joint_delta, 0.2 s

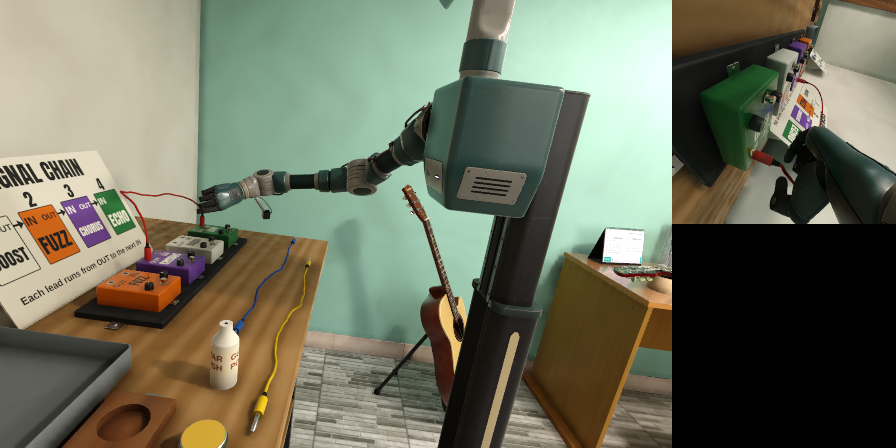R joints 37 50 -35 58 130 -41 -157, 702 -375 103, 91 -6 -41, 7 100 0, 11, tips 17 29 106, 18 65 108, 6 44 74, -10 40 66, -22 39 60. Torso joints 750. Base. Camera 290 716 399, -1 -97 -26, -99 -2 12

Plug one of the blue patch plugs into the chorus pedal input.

R497503501505500502502496t500502500i500498499m500500499r500500499l500500500 B500500500
